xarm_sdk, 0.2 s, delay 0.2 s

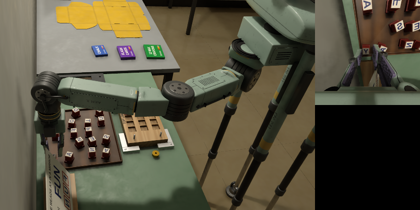R 899 97 72, -1 -1 -100, -100 9 1, 28. Base. Camera 881 838 879, -30 -71 -63, -95 28 14
arm.set_servo_cartesian([898.6, 96.7, 71.5, 179.7, -0.6, -95.1])
arm.set_gripper_position(199)
base.move(0.0, 0.0, 0.0)

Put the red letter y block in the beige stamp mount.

arm.set_servo_cartesian([902.9, 97.6, 69.9, 180.0, -0.1, -95.4])
base.move(-0.1, -0.1, 0.0)
